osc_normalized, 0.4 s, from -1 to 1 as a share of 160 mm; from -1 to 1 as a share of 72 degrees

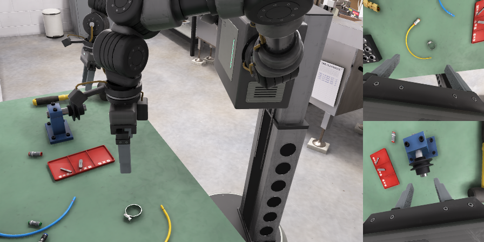R 611 -20 162, 23 20 -95, 35 -93 -11, 50. L 449 475 248, 0 0 -100, 0 -100 0, 110. Camera 407 1024 653, -11 -84 -52, -99 10 4

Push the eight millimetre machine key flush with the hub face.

[0.021, -0.069, 0.300, 0.120, -0.067, -0.014, -1.00, 0.000, -0.001, 0.000, 0.000, 0.000, 0.000, -1.00]
